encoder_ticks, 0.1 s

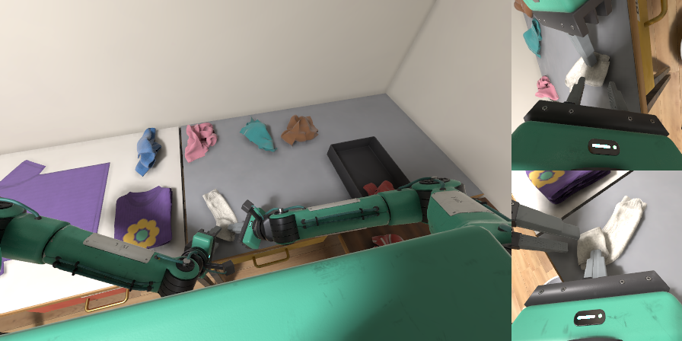R joints 40 40 -93 118 6 -36 43, 404 2 823, 38 66 -64, 87 -50 1, 0. L joints 64 31 -127 129 -10 -74 11, 377 56 842, 63 -34 -70, -62 34 -71, 45. Torso joints 731. Base. Head -12 54. Camera 125 -15 1513, 57 -12 -81, -21 -98 0
2502,2503,985,3388,2111,1637,2542,0,2771,2406,603,3512,1930,1205,2176,45,731,0,0,2048,1910,2662

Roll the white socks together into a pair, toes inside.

2502,2502,983,3385,2113,1637,2542,0,2709,2426,619,3488,1814,1209,2181,42,732,0,0,2048,1910,2662
